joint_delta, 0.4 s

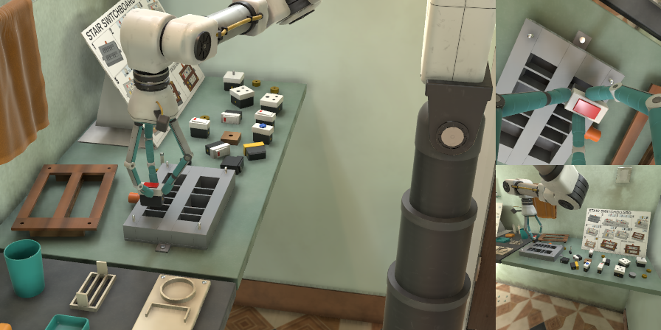R joints 52 24 -77 106 54 -95 75, 497 -14 92, 3 0 -100, 100 1 3, 20, tips 0 -15 198, 14 8 199, -16 10 199. Torso joints 519. Base. Camera 88 1057 779, 19 -85 -49, -98 -21 -1

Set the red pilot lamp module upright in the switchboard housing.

R488500480494469522525485t500511497i478491491m521491492 B500500500
